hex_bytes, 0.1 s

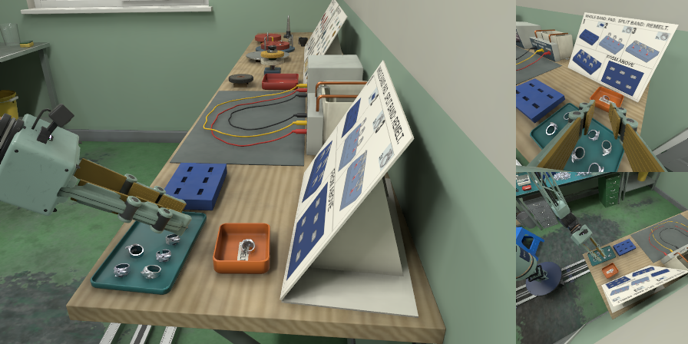R -146 351 573, 78 57 26, 32 0 -95, 37. Base. Camera 1295, -1 44 90, 100 2 0

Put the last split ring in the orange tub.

7587DE7DE8638097C2CA8800800800
